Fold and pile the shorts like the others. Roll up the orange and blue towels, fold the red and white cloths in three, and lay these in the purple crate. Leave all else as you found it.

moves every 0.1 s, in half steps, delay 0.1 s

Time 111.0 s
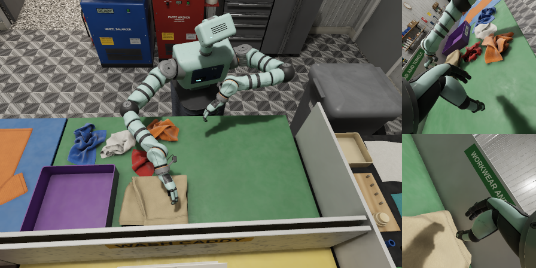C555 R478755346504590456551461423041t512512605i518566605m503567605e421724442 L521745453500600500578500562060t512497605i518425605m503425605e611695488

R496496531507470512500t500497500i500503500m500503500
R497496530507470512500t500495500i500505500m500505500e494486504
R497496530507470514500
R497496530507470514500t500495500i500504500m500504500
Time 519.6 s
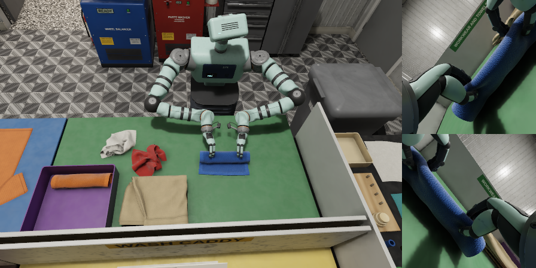C555 R523772412501584445517446418018t513524605i518554605m503555605e445738466 L561772413501584445514554583014t514472603i518446604m504444605e631722472

R497438488508498502500e497456492 L497440488509498500500m500503499e497454501
R496436485508498502500e496454494 L495438487507498499500i500504499e496456500
R492436483509498500500e494454495 L492436483509498500500t499495499i500503499e492458498
R490432480509498500500e492452498 L491432481508498502500t499497500i500502500e487456499
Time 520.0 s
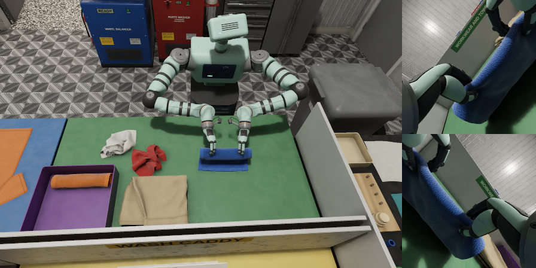C555 R523760409501587451519452414018t513524605i518554605m503555605e444728464 L560760410502587451513548587014t514472603i518447605m504445605e631711472

R487432476509498500500e496454500 L488432479508498502500t499499500i500501500m500502500
R484430473506498501500e495454502 L485430475507496499500t499499500i500501500
R483432470506498501500e495456502 L483432474507496499500
R480432466509498500500 L481432471508498502500t499499500i500501500
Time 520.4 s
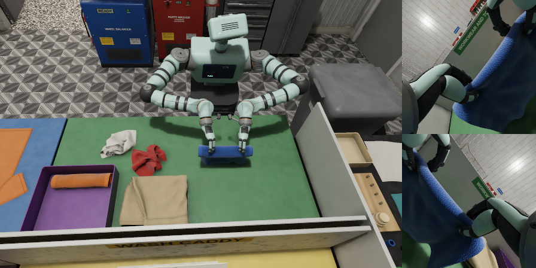C555 R520745403502590457520458412018t513524605i518554605m503555605e442717464 L557746404503590457511542590016t513474604i518446605m504445605e628700472

R479432466509498500500m500499500 L478432467508498502500
R477434465506496501500 L479434466507498499500
R476438462506496501500 L476438467507498499500
R474442461506498501500 L474442466506498501500
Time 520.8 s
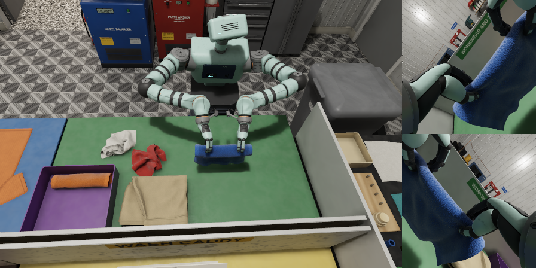C555 R515732395503593463523464410018t513524605i518554605m503555605e442709465 L553732397503593464509536593017t513475605i518446605m504445605e621693470

R474446461506498501500 L474444466506498501500
R474448461506498501500 L474446466506498501500t500498500
R475452464506498501500 L476452467504498500500
R476458467506500501500 L477456469504498502500
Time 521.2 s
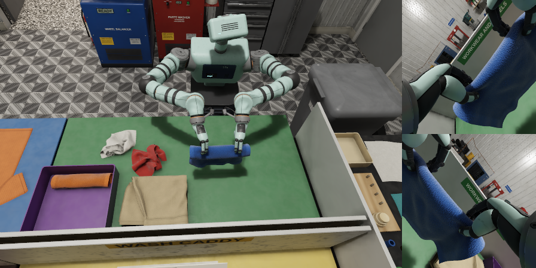C555 R510722387503595468524468408018t513524605i518554605m503555605e444703465 L547722390503595469508531595017t513475605i518446605m504445605e611689468

R478460467504500500500 L478462472504498502500
R481466471503498499500 L481466475504498500500m500502500
R487476481502498501500 L485476484
L494488495
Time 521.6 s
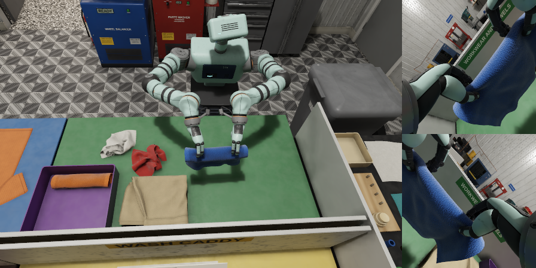C555 R505713378503596473525473407018t513524605i518554605m503555605e448700464 L542713382503596473506526596017t513475605i518446605m504445606e599688466

hold
hold
hold
hold
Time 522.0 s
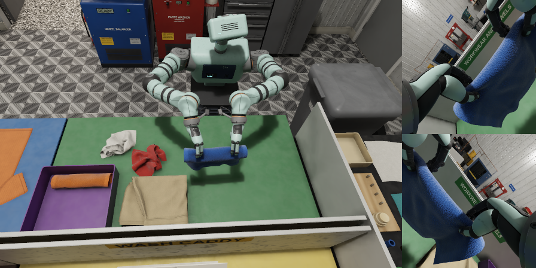C555 R504713378503596473526473407018t513524605i517554605m503555605e449700464 L541713382503596473506527596017t513475605i518446605m504446606e597688466

hold
hold
hold
hold
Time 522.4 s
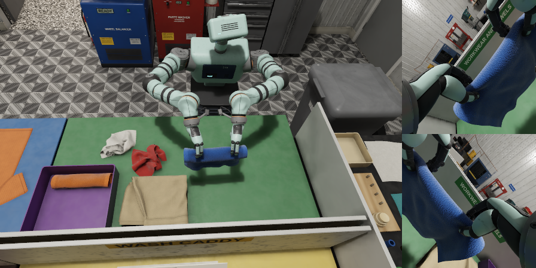C555 R504713378503596473525473407018t513524605i517554605m503555605e449700464 L541713382503596473506527596017t513475605i518446605m504446606e597688466

hold
hold
hold
hold
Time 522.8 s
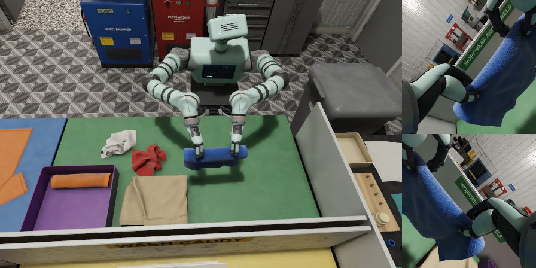C555 R504713378503596473525473407018t513524605i518554605m503555605e449700464 L541713382503596473506527596017t513475605i518446605m504446606e597688466

hold
hold
hold
B500499500
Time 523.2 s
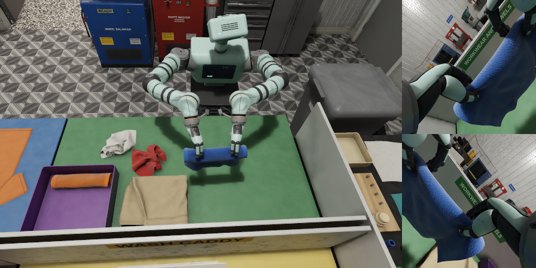C555 R504713378503596473525473407018t513524605i517554605m503555605e449700464 L541713382503596473506527596017t513475605i518446605m504446606e597688466

B501494500
R500496504 B501487500
B502479499
B503472499
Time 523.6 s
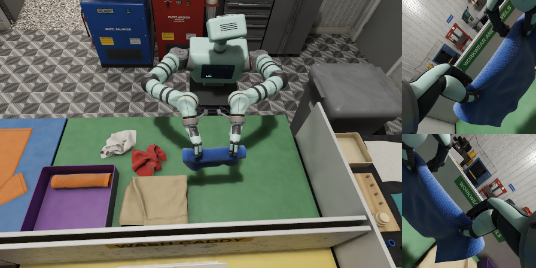C555 R503713378502596473526473407018t513524605i517554605m503555605e446700463 L540713381503596473506527596017t513475605i518446605m504446606e594688466

B503465499
B503459499
R498496504 B504453498
B505448498
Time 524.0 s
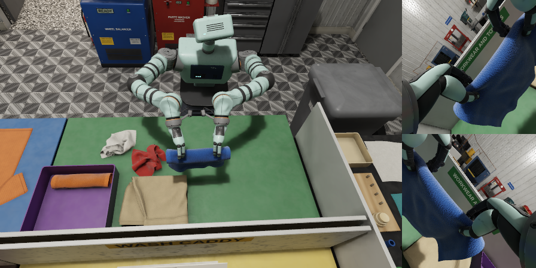C555 R484713376502596473525473407018t513524605i518554605m503555605e431700462 L521713379503596473506527596017t513475605i518446605m504446606e579688464

B506443498
B506439498
B506435498
B506433498
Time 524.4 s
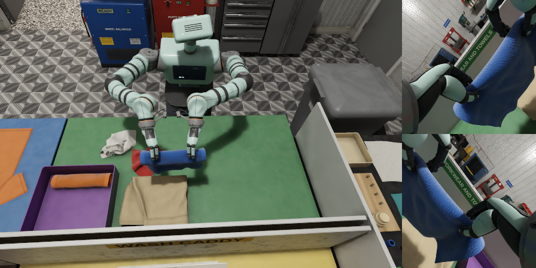C555 R457713373502596473525473407018t513524605i517554605m503555605e406700459 L494713376503596473507527596017t513475605i518446605m504446606e554688460

B506431497
B506430497
B507429498
B507430498
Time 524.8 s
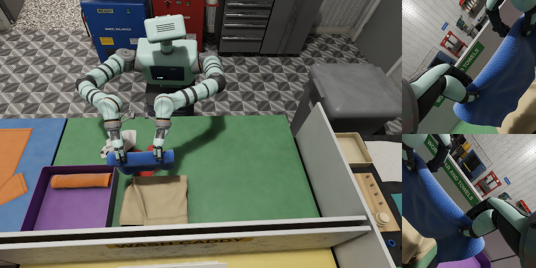C555 R425713370502596473524473407018t513524605i517554605m503555605e375700457 L462713373503596473508527596017t513475605i518446605m504446606e523688457

B506431498
B506433497
B506435497
B506439498
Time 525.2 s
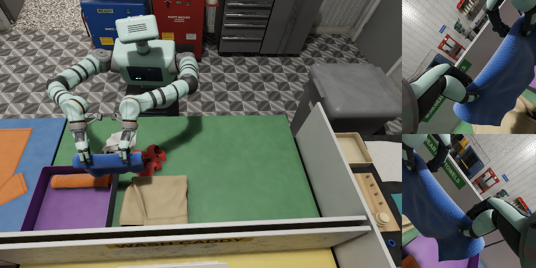C555 R393713367502596473523473407018t513524605i517554605m503555605e344700454 L430713370502596473508527596017t513475605i518446605m504446606e492688453

B505443499
B505448498
B504454498
B504459499
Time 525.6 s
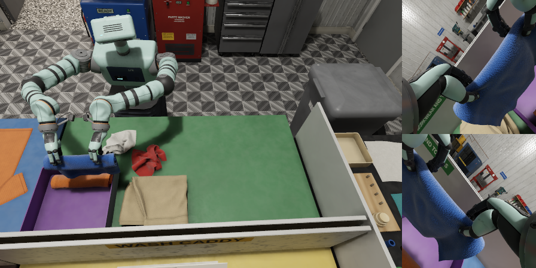C555 R367713365502596473523473406018t513524605i518554605m503555605e318700452 L404713367502596473509527596017t513475605i518446605m504446606e466688450

B503465499
B502473499
B502480499
B502487500
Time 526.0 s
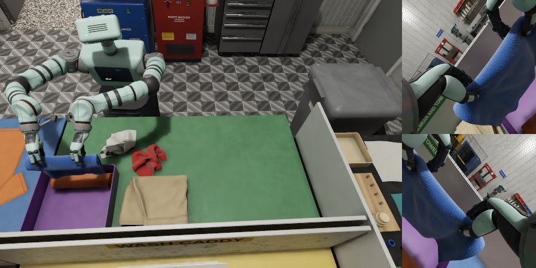C555 R352713364502596473522473406018t513524605i518554605m503555605e302700451 L390713366503596473509527596017t513475605i518446605m504446606e450688449

B501494500
hold
hold
hold
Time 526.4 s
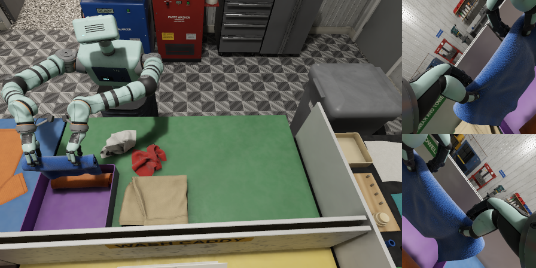C555 R351713363502596473522473406018t513524605i517554605m503555605e298700451 L388713366502596473509527596017t513475605i518446605m504446606e447688448

hold
hold
hold
hold
